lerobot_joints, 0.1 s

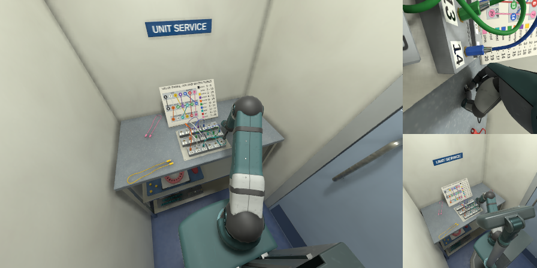R joints 25 50 98 -18 -50, 651 -294 3, 13 -57 -81, 98 22 0, 1, tips 17 34 106, 18 57 109, 6 44 68. Torso joints 639. Base. Head -19 47. Camera 15 147 740, 65 -22 -73, -32 -95 0
{"j1.pos": 25.1, "j2.pos": 50.0, "j3.pos": 98.0, "j4.pos": -17.8, "j5.pos": -50.2, "grip.pos": 1, "thumb_x.pos": 17.4, "thumb_y.pos": 34.0, "thumb_z.pos": 106.3, "index_x.pos": 18.4, "index_y.pos": 56.8, "index_z.pos": 108.5, "middle_x.pos": 6.0, "middle_y.pos": 43.9, "middle_z.pos": 67.6, "t1.pos": 638.7, "forward.pos": 0.0, "left.pos": 0.0, "turn_left.pos": 0.0, "pan.pos": -18.8, "tilt.pos": 47.0}

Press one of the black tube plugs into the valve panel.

{"j1.pos": 25.1, "j2.pos": 50.1, "j3.pos": 98.0, "j4.pos": -17.8, "j5.pos": -50.3, "grip.pos": 3, "thumb_x.pos": 17.4, "thumb_y.pos": 31.5, "thumb_z.pos": 106.8, "index_x.pos": 17.9, "index_y.pos": 58.8, "index_z.pos": 108.0, "middle_x.pos": 6.0, "middle_y.pos": 43.9, "middle_z.pos": 69.4, "t1.pos": 638.7, "forward.pos": 0.0, "left.pos": 0.0, "turn_left.pos": 0.0, "pan.pos": -18.7, "tilt.pos": 47.0}
